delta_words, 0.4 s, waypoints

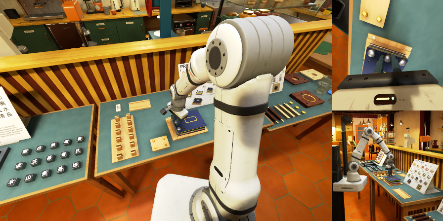R 58 602 440, 0 100 0, -64 0 77, 20. Base. Head 9 49. Camera 667, 0 75 66, 100 0 0

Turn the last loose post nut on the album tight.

R right 0 cw 55 close 20 E500500
